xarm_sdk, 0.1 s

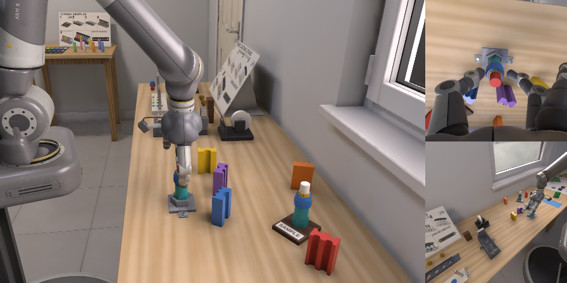R 401 -143 100, 1 6 -100, 24 97 6, 47, tips 0 -37 175, 30 125 157, 0 34 178, -30 125 157. Base. Camera 125 -912 557, 39 82 -41, 91 -42 2
arm.set_servo_cartesian([400.5, -142.8, 100.0, 176.5, 0.0, 165.9])
arm.set_gripper_position(262)
arm.move_thumb(0.0, -36.6, 175.4)
arm.move_index(30.3, 124.7, 156.7)
arm.move_middle(0.0, 33.7, 177.7)
arm.move_ring(-30.3, 124.9, 156.5)
base.move(0.0, 0.0, 0.0)

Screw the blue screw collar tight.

arm.set_servo_cartesian([400.3, -143.0, 100.0, 176.5, 0.0, 166.1])
arm.set_gripper_position(256)
arm.move_thumb(0.0, -34.7, 175.4)
arm.move_index(30.3, 124.2, 157.1)
arm.move_middle(0.0, 31.9, 177.7)
arm.move_ring(-30.3, 124.3, 156.1)
